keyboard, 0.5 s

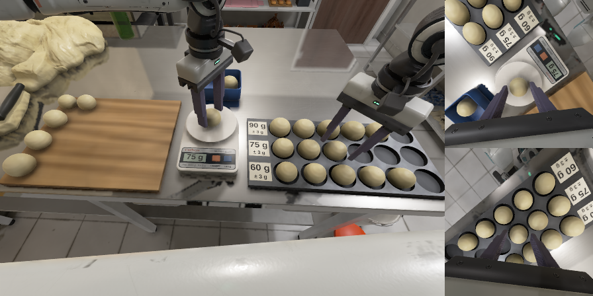R 296 374 261, 0 100 0, -66 0 75, 64. L -31 347 344, 0 100 0, -55 0 -83, 61. Base. Head -4 56. Camera 419, 0 83 56, 100 0 0

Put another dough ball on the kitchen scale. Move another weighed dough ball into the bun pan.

R> a79 r43 w21 L> a76 r26 w17
